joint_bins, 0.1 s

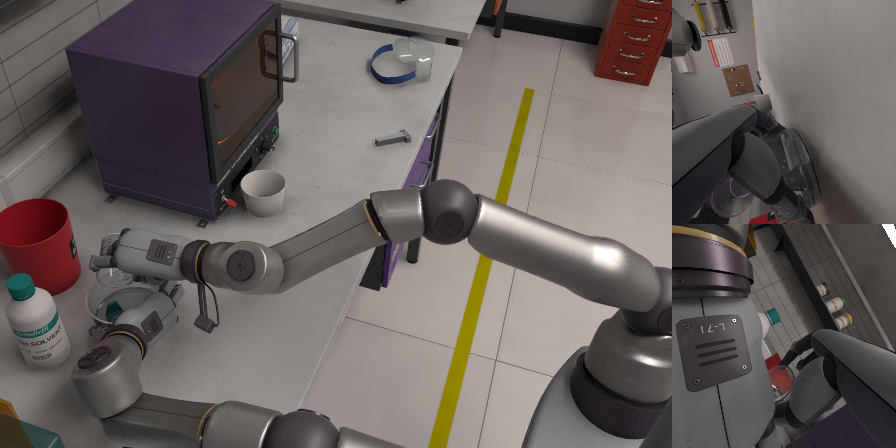R joints -24 71 58 -142 32 104, 810 109 115, 73 -16 -67, 66 45 60, 25, tips 17 17 137, 26 86 138, 5 31 79, -11 28 70. L joints 9 69 47 -121 -56 -2, 794 116 27, 81 -34 -47, 39 92 0, 106, tips 16 15 135, 28 -114 138, 5 -116 138, -18 -119 132. Camera 194 638 885, 31 -68 -67, -90 -43 3

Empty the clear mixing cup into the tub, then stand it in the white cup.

127 125 129 143 124 127 25 128 128 128 128 128 128 128 128 128 128 128 128 128 128 128 128 128 128 238 128 128 128 128 128 128 128 128 128 128 128 128
